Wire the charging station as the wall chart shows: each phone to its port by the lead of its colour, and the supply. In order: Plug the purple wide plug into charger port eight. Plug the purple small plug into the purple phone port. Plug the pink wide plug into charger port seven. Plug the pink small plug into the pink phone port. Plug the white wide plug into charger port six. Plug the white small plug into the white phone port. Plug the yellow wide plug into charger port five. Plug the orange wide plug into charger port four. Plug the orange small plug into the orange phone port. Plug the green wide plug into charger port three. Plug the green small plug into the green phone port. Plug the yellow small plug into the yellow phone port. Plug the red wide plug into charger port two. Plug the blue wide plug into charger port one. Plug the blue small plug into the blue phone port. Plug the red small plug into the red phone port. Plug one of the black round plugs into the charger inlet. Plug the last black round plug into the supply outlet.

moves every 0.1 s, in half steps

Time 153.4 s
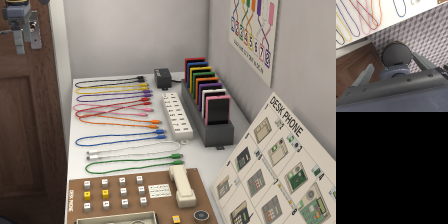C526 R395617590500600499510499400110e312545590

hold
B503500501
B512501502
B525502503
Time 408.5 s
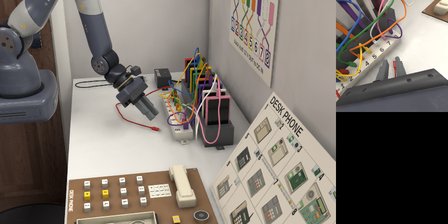C526 R492675587565571473462501408021e444549602

R498530498500528500500
R498530498500524500500
R498530498498516500500
R498526498500508500500
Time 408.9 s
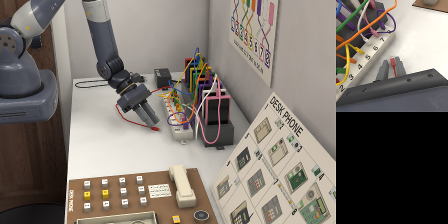C526 R492682587560571464448500414021e451555608

R498520498
R498512500
R498508500
hold
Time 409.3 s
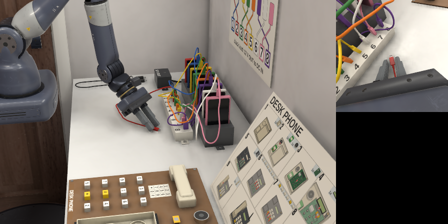C526 R492684587561571463448500415021e453558608

hold
R498502500500500500479
hold
hold
hold
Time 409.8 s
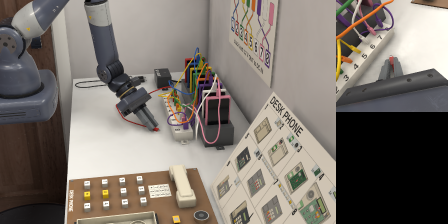C526 R492684586561570463448500415012e453558608

hold
hold
R496488500
R490470500
R478440501502496500500
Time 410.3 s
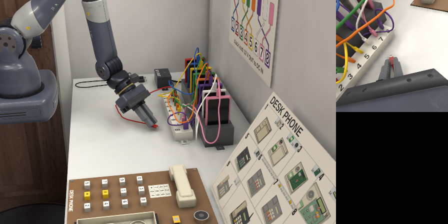C526 R491680587561571464448501414011e451555608

R470414503504488500500
R469402513506474506500
R471404523505462514500
R479416531501456516500
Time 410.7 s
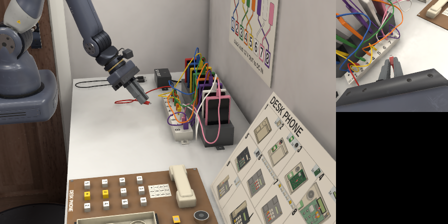C526 R484659591562576479468501405011e428536604

R490434535499456514500
R498450534497460512500
R502458534492462510500
R503464532492466510500
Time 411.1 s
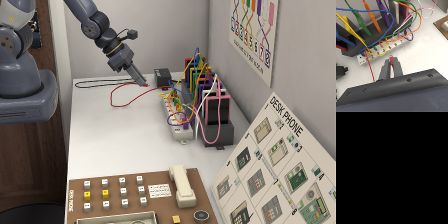C526 R483649598559581494497495400011e410528604

R505468532490468510500
R505470532490466510500
R506470534488466511500
R508470538486462511500
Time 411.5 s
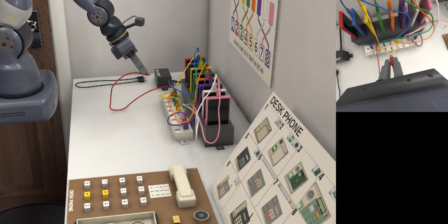C526 R485642605553585501523487404011e403526605

R508470540483458513500
R508470544481454515500
R508472548479454515500
R508476550475452517500
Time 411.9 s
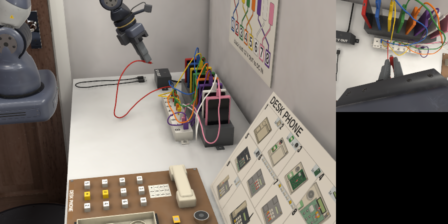C526 R487636615542591504557477421011e401525607

R508480550473450519500
R508488550471452521500
R510492550469454523500
R512498548469456523500
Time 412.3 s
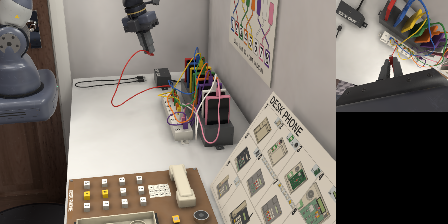C526 R489634626526596494584475453011e406527612

R512502546467456524500
R516502545465458522500
R522500545463460522500
R528500543459462522500
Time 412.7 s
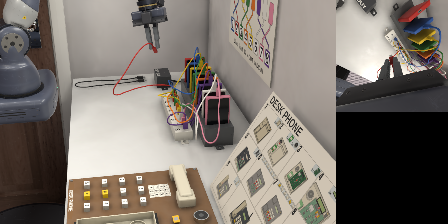C526 R493634636514595473598482488011e418532621

R534498543457466522500
R540496542453470522500
R548494542451472520500
R560494547451478516500
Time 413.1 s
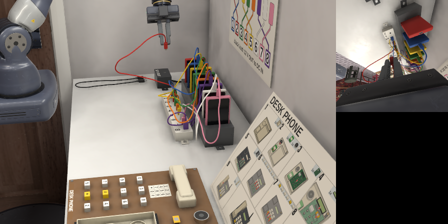C526 R503633645508582444599499513011e432545636

R570496551456486510500
R574506549472494499500
R574514541488500493500
R563522527498500492500
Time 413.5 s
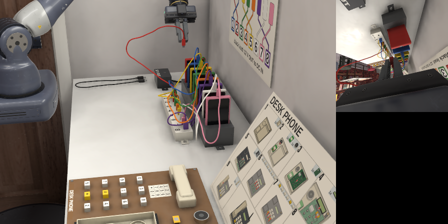C526 R519635656510571430599502516011e445567650

R549526512500500494500
R532520503502500496500
R518512499
R508506498
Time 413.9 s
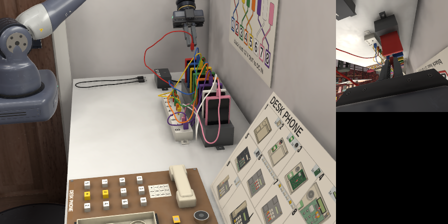C526 R525639657511571430599500516011e450577653

hold
hold
hold
hold
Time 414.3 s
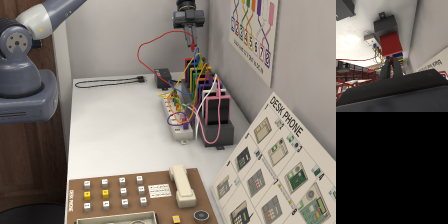C526 R526639657512571430599500516011e450577653

hold
hold
R498498496
hold
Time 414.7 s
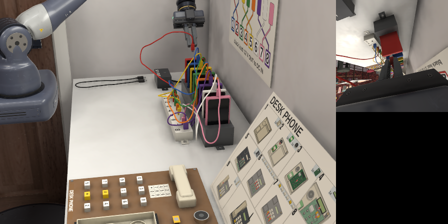C526 R526639657512571430599500516011e450577653

hold
hold
hold
hold
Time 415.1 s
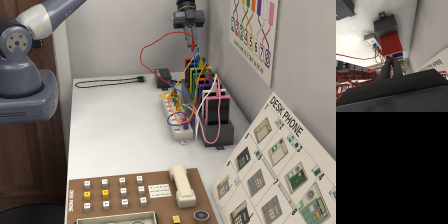C526 R526639657512571430599500516011e450577653

hold
hold
hold
R500498496
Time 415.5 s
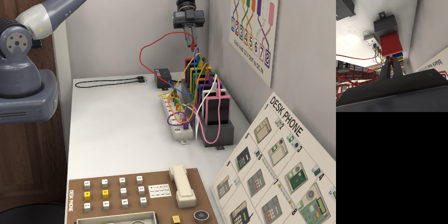C526 R526639657512571430599500516011e450577653

R500498492
R501498488
R501498488
R501500488
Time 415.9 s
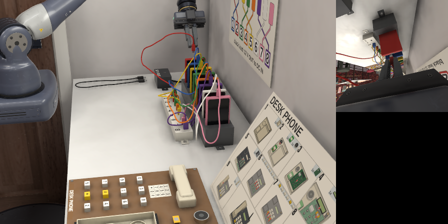C526 R526639655512571430599500516011e450577652

R501500488
R501498488
R501498488
R501500488
